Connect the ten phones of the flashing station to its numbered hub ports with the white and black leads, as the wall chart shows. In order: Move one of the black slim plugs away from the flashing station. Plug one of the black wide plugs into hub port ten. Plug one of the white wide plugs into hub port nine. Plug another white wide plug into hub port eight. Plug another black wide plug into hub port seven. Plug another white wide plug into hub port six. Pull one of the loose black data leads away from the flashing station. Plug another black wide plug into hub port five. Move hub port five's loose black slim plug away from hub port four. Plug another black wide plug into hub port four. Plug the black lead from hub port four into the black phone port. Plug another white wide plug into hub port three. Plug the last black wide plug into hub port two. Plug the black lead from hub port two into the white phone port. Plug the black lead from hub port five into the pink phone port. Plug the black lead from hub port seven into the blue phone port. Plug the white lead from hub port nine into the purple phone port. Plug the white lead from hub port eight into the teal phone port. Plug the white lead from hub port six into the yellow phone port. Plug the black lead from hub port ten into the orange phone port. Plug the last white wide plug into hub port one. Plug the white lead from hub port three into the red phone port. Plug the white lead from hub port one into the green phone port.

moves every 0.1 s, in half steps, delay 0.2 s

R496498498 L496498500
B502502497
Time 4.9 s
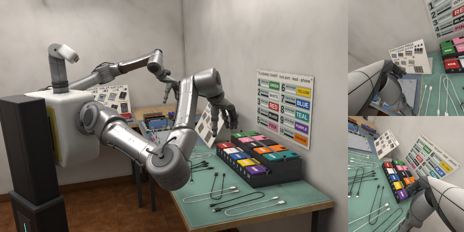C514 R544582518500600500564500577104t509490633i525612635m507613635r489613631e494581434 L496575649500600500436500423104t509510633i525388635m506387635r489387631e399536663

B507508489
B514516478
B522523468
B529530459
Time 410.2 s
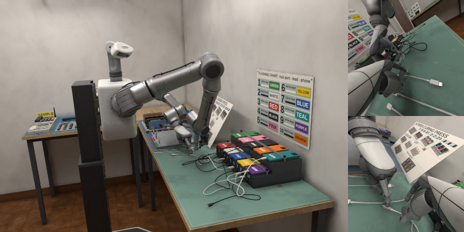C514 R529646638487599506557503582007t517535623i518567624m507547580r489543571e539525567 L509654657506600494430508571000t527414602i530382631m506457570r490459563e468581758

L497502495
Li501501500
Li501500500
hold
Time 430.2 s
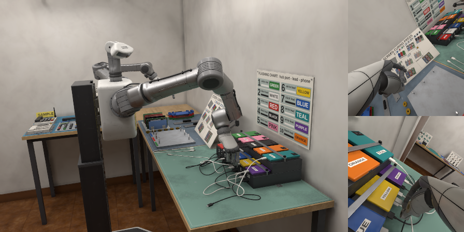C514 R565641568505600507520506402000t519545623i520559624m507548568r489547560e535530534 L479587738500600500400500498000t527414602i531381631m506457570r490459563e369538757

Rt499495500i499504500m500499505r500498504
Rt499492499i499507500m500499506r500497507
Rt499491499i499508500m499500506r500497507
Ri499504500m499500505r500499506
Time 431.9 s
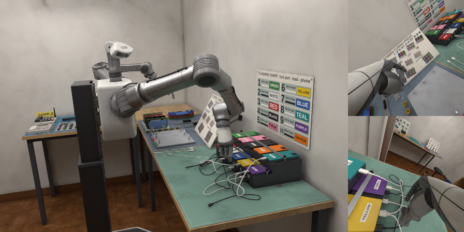C514 R559632562508600505487506401007t517534622i518568624m507547580r489544571e531527526 L478587738500600500400500498000t527414602i531381631m506457570r490459563e369538757

R476500440498600499500
R476500442498598500500
R476500442498598500500
R478500441498598500500
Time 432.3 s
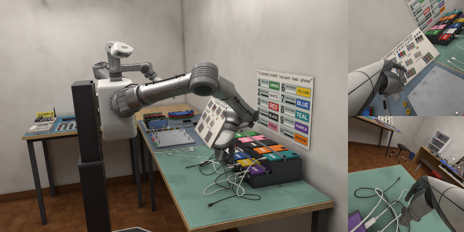C514 R554632548509599495418505443007t517534622i518568624m507547580r489544571e527533515 L479587737500600500400500498000t527414602i531381631m506457570r490459563e369538756

R478502441498598500500
R478502441499598502500
R478500440499598502500
R478502440500598502500
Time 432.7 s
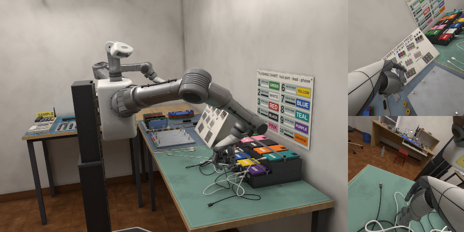C514 R549632536503599488401504513007t517534622i518568624m507547580r489544571e517537501 L479587737500600500400500498000t527414602i531381631m506457570r490459563e369538757

R475510438500594502500
R473540437500572502500
R470566441500548500500
R478562458500524498500
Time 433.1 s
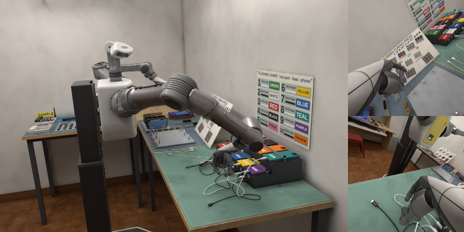C514 R544633523491599489434503575007t517534622i518567624m507547580r489544571e502539487 L479587737500600500400500498000t527414602i531381631m506457570r490459563e369538757

R486542477
R492520492
hold
hold
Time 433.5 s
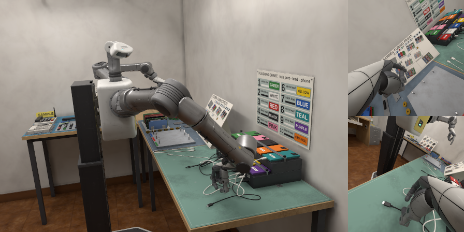C514 R540645514489599491453502588007t517534622i518567624m507547580r489544571e497543483 L479587737500600500400500498000t527414602i531381631m506457570r490459563e370538757

R498498499500500500500
hold
hold
hold
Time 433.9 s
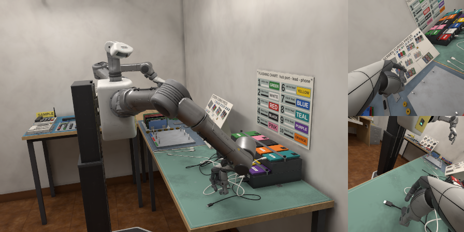C514 R540646513489599491453503588007t517534622i518567624m507547580r489544571e497543483 L479587737500600500400500498000t527414602i531381631m506457570r490459563e370538757

hold
hold
R499498502
hold
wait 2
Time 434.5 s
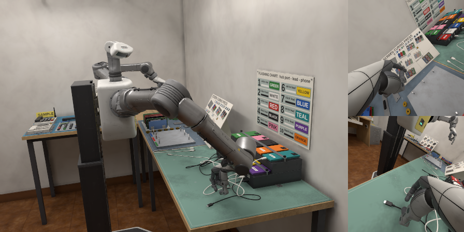C514 R540646513489599491453503588007t517534622i518567624m507547580r489544571e497543483 L479587737500600500400500498000t527414602i531381631m506457570r490459563e370538757

R487512497500498500500
R478526493500496500500
R475542491500496500500
R477548491500496500500
R484538493
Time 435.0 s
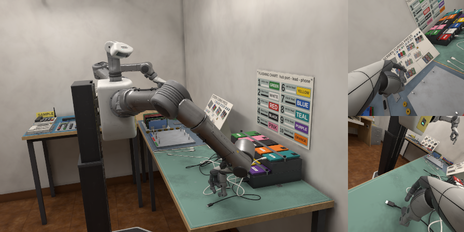C514 R538648513489599491452503588007t517534622i518567624m507547580r489544571e497544483 L479587737500600500400500498000t527414602i531381631m506457570r490459563e370538757

R493522497
R496508501
R498502500
hold
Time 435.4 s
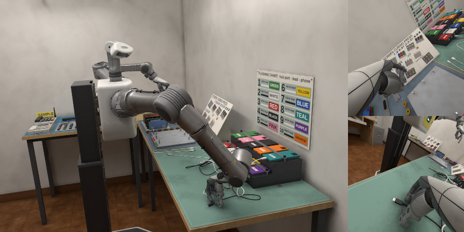C514 R535657511489599491450502587007t517534622i519567623m507547580r489544571e498548483 L479587737500600500400500498000t527414602i531381631m506457570r490459563e370538757

hold
Rt501503500i500498501
Rt501505500i500496501
hold
Rt501505500i500496500
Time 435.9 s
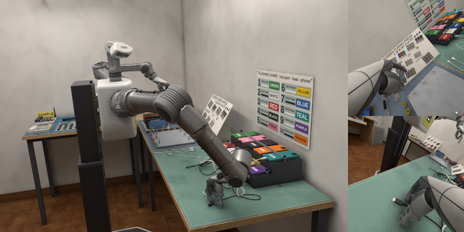C514 R534657512489599491450502586005t517535622i519566623m507547580r489544571e499548483 L479587737500600500400500498000t527414602i531381631m506457570r490459563e370538757

Rt501505500i500495500
Rt501505500
Rt501505500i501496501
Rt500501500i500499501
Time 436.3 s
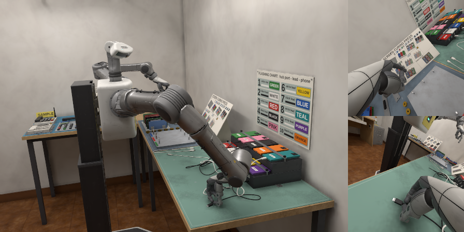C514 R535658512489599491450502587000t518541622i519561623m507547580r489544571e499548483 L479587737500600500400500498000t527414602i531381631m506457570r490459563e370538757

Rt500503499i500497499
Rt501506498i501495498m500500497r500500498
Ri501495498r500500497
Rm500500496r500500497
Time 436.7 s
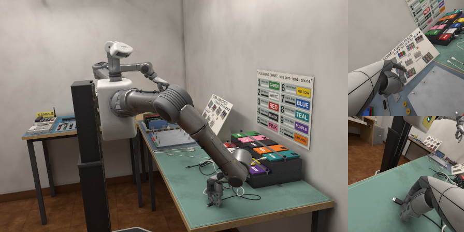C514 R535657512489599491450502587000t518543623i519559623m507547580r489544571e499548483 L479587737500600500400500498000t527414602i531381631m506457570r490459563e370538757

Rm500500497r500500497
Rm500500497r500500497
R498496499m500500497r500501497
R498488499
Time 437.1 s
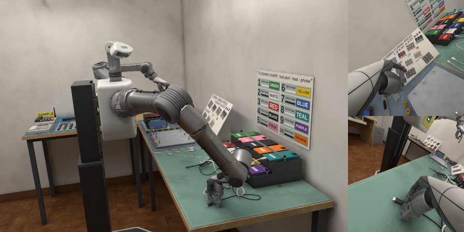C514 R535658512489599491450502587000t519544622i520559623m507547575r489544567e499548483 L479587737500600500400500498000t527414602i531381631m506457570r490459563e370538757

R493476497500500498500
R486464491t501506497i501494497m500501499r500501499
R477450483498496499500t500505498i500496498m500501498r500501498
R471438474495492497500t500504499i500497499
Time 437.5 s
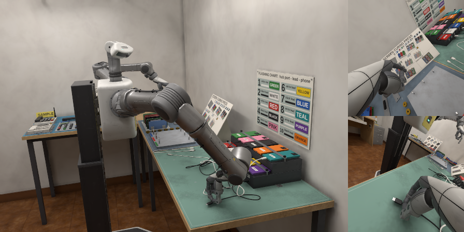C514 R534654511490599491450503587000t519544623i520558624m507547573r489545565e497546482 L479587737500600500400500498000t527414602i531381631m506457570r490459563e370538757

R478432474495476497500t500504498i500496498
R491434478496450499500t501505498i501495498
R504438483498434500500t501506497i501494497m500500499
R511444487499428502500t501507497m500500498r500501499
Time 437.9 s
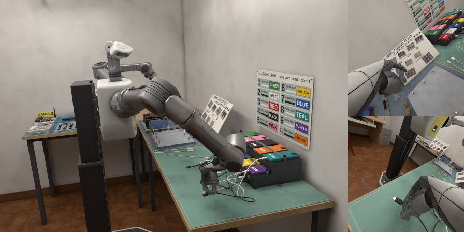C514 R529641506494599487438507579000t519544623i519558624m507548571r489546563e487540479 L478587737500600500400500498000t527414602i531381631m506457570r490459563e370538757

R513448487499426502500t501508497i501493497r500501498
R513450487498424500500t501509496i502492496m500500498
R515452492496424501500t501509496
R518458500497424503500t501509496r500500499e522484515
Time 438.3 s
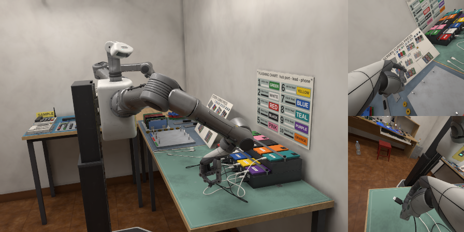C514 R532630502503599486407508536000t519544623i519558624m507548569r489546562e488537480 L479587737500600500400500498000t527414602i531381631m506457570r490459563e370538757

R527466510499424502500t501509496i501492496
R534474521498424500500
R536480529498424500500
R538482532498426500500
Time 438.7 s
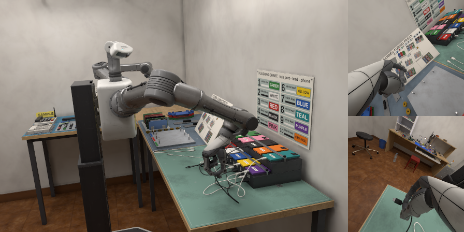C514 R538621503510599489402508480000t519544623i520558624m507548568r489547560e491534482 L479587737500600500400500498000t527414602i531381631m506457570r490459563e370538757

R538484532498426500500
R537484534498424499500e521482520
R536482533500426498500e514486515
R536482531500430500500e506490507
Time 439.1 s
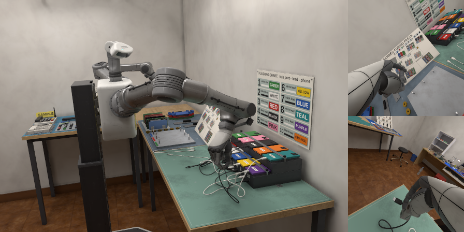C514 R546618510514599495428507431000t519544623i520558624m507548568r489546560e496532485 L479587737500600500400500498000t527414602i531381631m506457570r490459563e370538757

R528486524500440500500e503492505
R521490518500458498500
R511494510500478498500
R503498503t501508497i501493497m500501499
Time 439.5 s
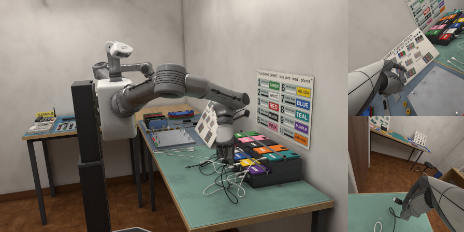C514 R554615516515599503469507405000t519544623i520558624m507548568r489546560e497529487 L479587737500600500400500498000t527414602i531381631m506457570r490459563e370538757

R500500500500498498500t500505498i500496498m500501500
Rm500500502r500499502
R498498499m500499503
Rm500499503r500499503
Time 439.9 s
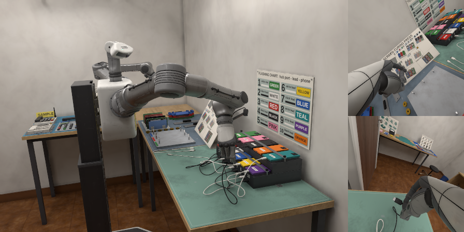C514 R555615517516599503475507403000t519544623i520558624m507549568r489546560e497529487 L479587737500600500400500498000t527414602i531381631m506457570r490459563e370538757

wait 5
R498500499
hold
hold
hold
